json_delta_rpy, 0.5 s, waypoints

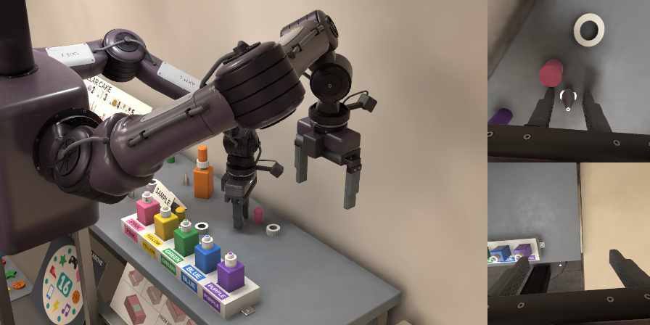R 465 -320 308, 0 0 -100, 0 -100 0, 110. L 577 59 17, 0 0 -100, -83 -55 0, 38. Base. Camera -328 -1072 920, 56 69 -46, 78 -63 0

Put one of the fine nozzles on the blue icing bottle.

{"right": {"position": {"x": -0.5, "y": 0.4, "z": 0.3}}, "left": {"position": {"x": 0.3, "y": 0.7, "z": 5.5}, "rotation": {"roll": 0.0, "pitch": -0.2, "yaw": 0.1}, "grip": 0.12}, "base": {"forward": -0.1, "left": 0.2, "turn_left": 0.0}}
